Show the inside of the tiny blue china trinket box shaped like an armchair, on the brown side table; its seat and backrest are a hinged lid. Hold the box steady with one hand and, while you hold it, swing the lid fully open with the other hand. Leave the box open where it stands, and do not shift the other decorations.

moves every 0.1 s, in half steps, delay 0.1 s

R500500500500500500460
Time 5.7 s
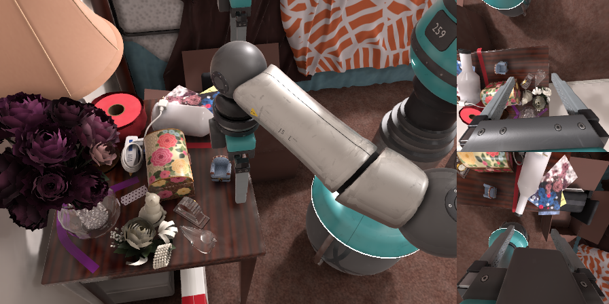C552 R509614410500600500487500599080e547562465 L506623327500600500514500401080e558575286

R499502493500500500460 L503504503504494499500
R497506481500502500460 L505512509512484495500
R492512467499504498460 L509524516519472491500
R489516454497504500460 L510532523526460488500
R485518446497504500460 L509534526532454485500
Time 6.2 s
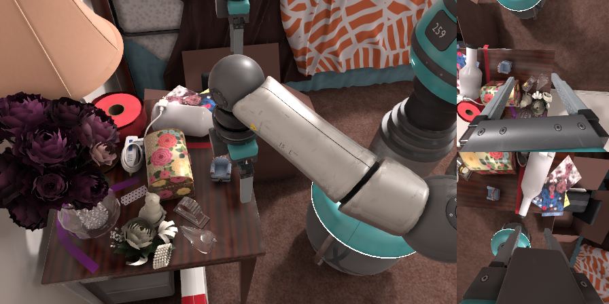C552 R507617403501600499489501599040e543564460 L508627331505599514533511406080e560579285

R486520444498506501460 L509534526532452485500
R487520445497506500500 L508536528532452485500
R488520447496504501500 L508536528532452485500
R487522448496504501500 L505534527532452485500
R487522445497506500500 L504534526534452487500
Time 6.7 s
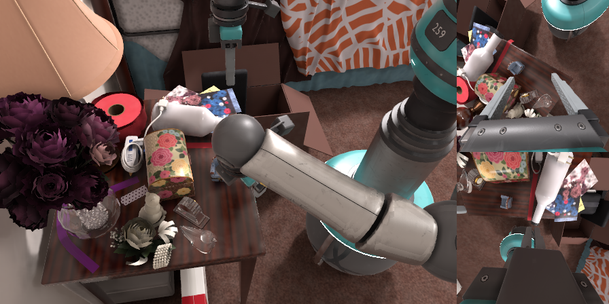C552 R504622389500600497494503600000e537567449 L510637338504589545572528437080e568589282

R488522447498506501500 L503534524534454487500
R488524447498504501500 L503534524532454485500
R488526450497504500500 L500534524532452485500
R488528450497506500500 L497534524534452487500
R488530450496506501500 L496534522534452487500e546532498
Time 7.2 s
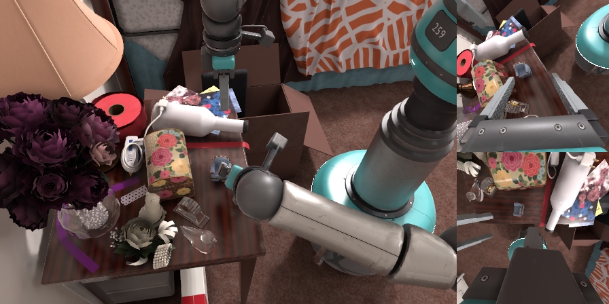C552 R500629375500600495499505600000e533571437 L510646344489572569594530484080e580600281

R488530450497506500500 L494534518532452485500
R488534452497504500500 L493534517532452485500
R489538457498504501500 L492534518534452487500
R491542463497506503500 L490534516534454487500
R492546467496506501500 L488534513532454485500
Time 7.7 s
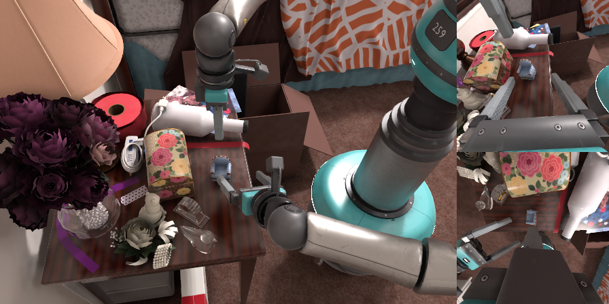C552 R498638363500600493504507600000e532575425 L508656349464552578593515533080e592609284

R495544476497504500500 L488530510528458486500
R497536487 L489524509521468490500
R499522496498502501500 L494514505513480494500
hold
hold
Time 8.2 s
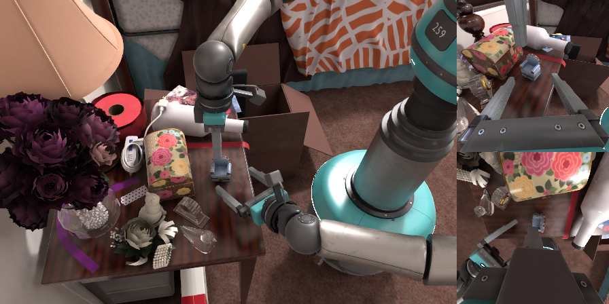C552 R497646359499600491506509599000e533579421 L506661351449543575582499557080e598615289

R500500500
hold
L498500501500500500496
R500504500 L492504509
R501508502 L484510519
R503514500 L478518527498502501500
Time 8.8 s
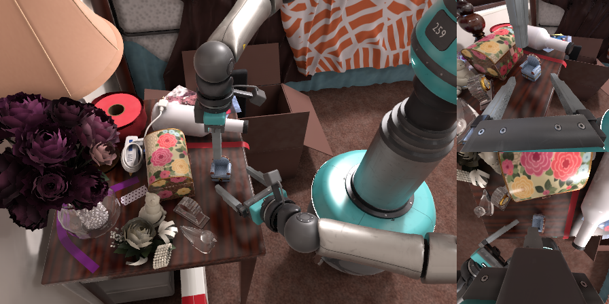C552 R497647359499600491506509599000e533580421 L504662353449542575582500557076e597616290

R504514502 L475522529
R501514502 L474522531
R501512502 L477522525
R501510502 L483520517500500500500
R501508502 L489516512
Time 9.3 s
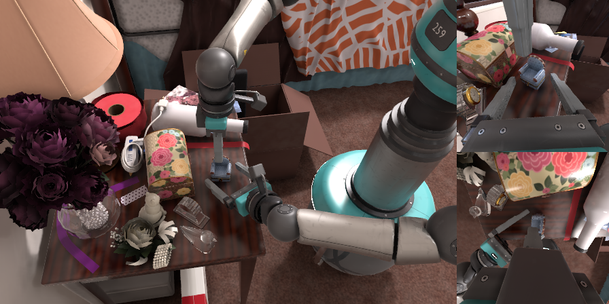C552 R497651359499600491506509599000e534581421 L498668359449542575583500556076e590618299

R501506502 L494512508
L497508503
L500504500
hold
L500500500500502500493
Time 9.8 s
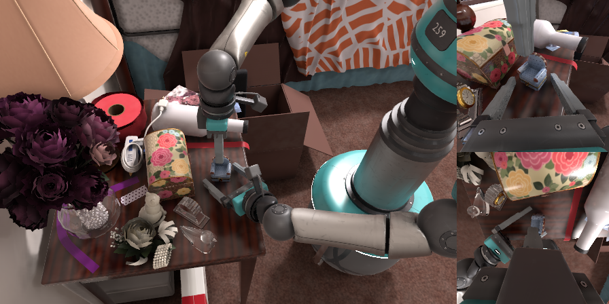C552 R498651360499600491506509599000e534582421 L497669360449542575583500556076e589619301

hold
L500500500500500500493
hold
L500502500500500500493
hold
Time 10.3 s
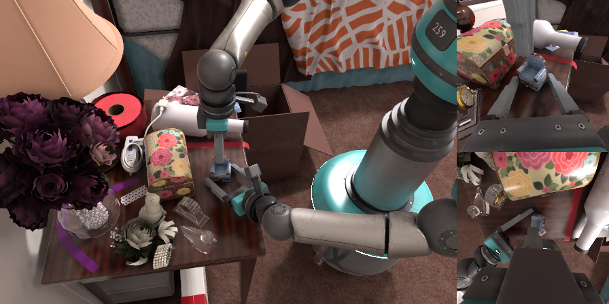C552 R498651360499600491506509599000e534582421 L497670361450542576583500555058e588619302

L499500498500500500493
hold
hold
L500500500
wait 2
R500514500500498500500 L500506500
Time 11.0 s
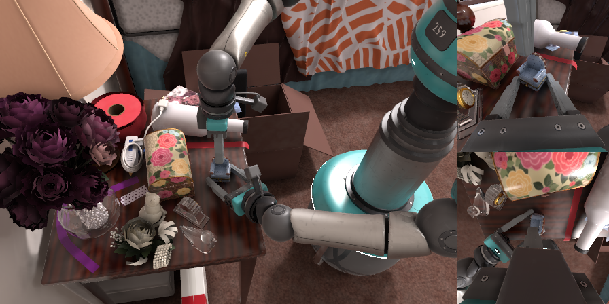C552 R498651360499600491506509599000e534582421 L497670360450542575583500555057e588619302

R497528500 L500510500
R498530501
R500524506
R501514510
R501506513
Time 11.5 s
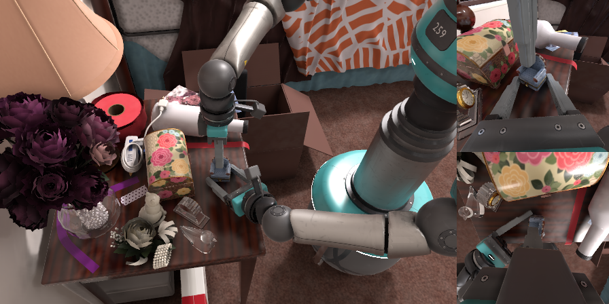C552 R498657360499600491506509599000e535584420 L497670360450542576583500555057e588619302

R499498514
R500496518
R500496524
R501496528
R502500536504500499500
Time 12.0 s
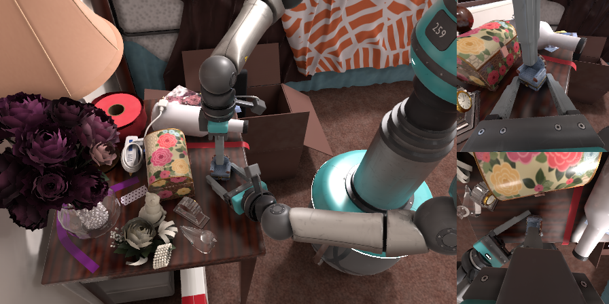C552 R498657363499599489505511599000e535584424 L497669362450541576584501554057e588619303

R501504541 L499512487
R500510540
R501512526
R501516520
R500518518
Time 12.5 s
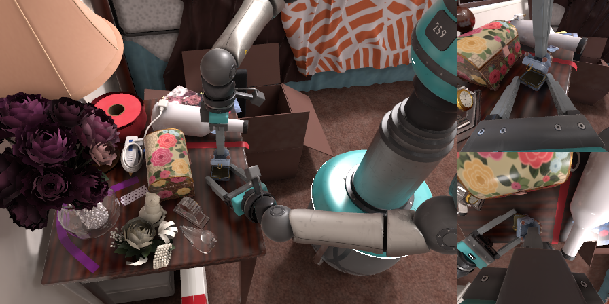C552 R498659372499600491505509599000e536585431 L497670361450540576584500555057e588619303

R499516514
R499512508
R500508503
R500506503
hold
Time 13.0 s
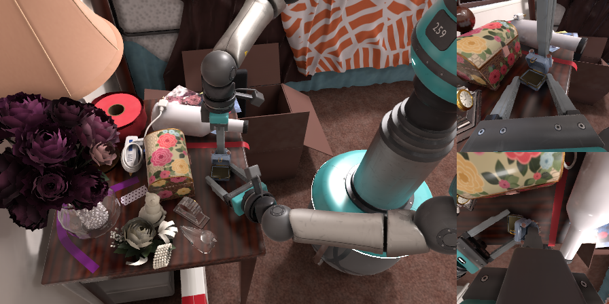C552 R498662374499600491505509599000e537586432 L497669361450541576584501555057e588619303

hold
R500490503
R501470504
R500436503 L503510495
R498410504 L503508495
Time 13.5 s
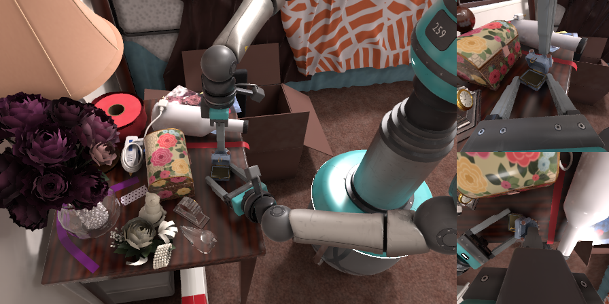C552 R498657375499600492505508600000e537584433 L497670361450540576584500555057e588619303

R497402503
R500416503 L502506496497498497523
R501450502
hold
hold
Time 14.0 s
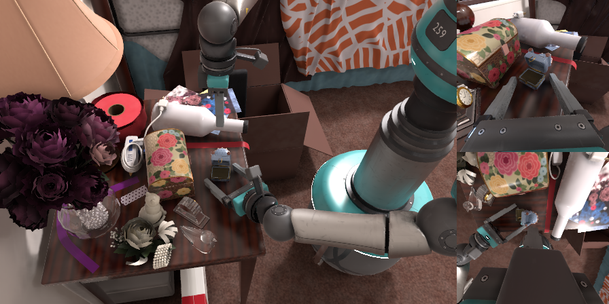C552 R498638375499600492505508600000e534575438 L498670361450542576583500555080e589619302

R499502498500500500540 L497502497
R499500498500500500540 L502500490
R500500500500500500540 L511496480
R500500500500500500540 L522492468
R500500500500500500540 L527488458
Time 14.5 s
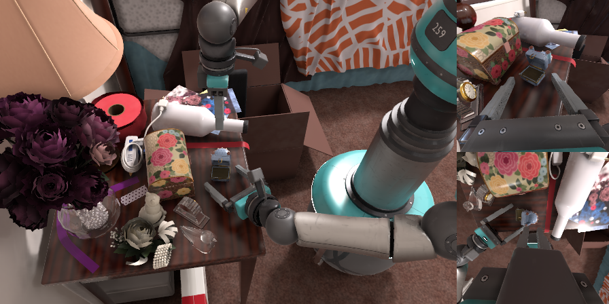C552 R498638375499600492505508600025e534575438 L500669357449542575583500556080e592619298

R500500500500500500540 L534476447
R500500500500500500540 L538460443
R500500500500500500536 L533452453
L524456466
L511472482
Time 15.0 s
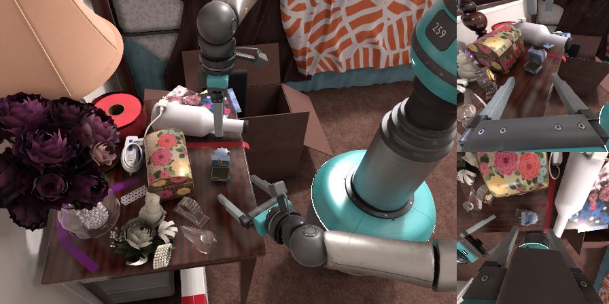C552 R498638375499600492505508600070e534575437 L508659344449543575583500556080e602614286

hold
L501500502
hold
hold
hold
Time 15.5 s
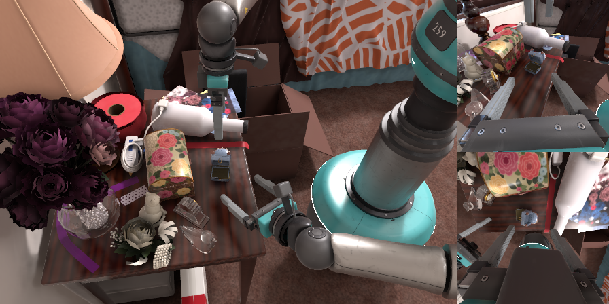C552 R498638375499600492505508600079e534575437 L509658343449542575583500556080e602613285

hold
hold
hold
hold
hold
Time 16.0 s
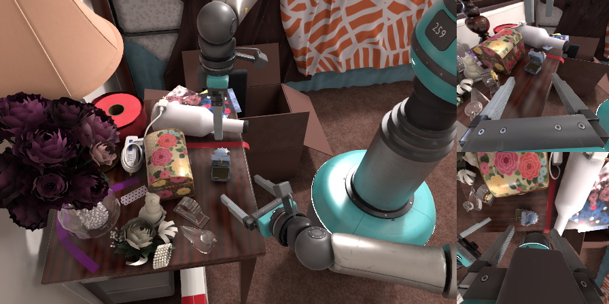C552 R498638375499600492505508600079e534575437 L509658343449542575583500556080e602613285

done
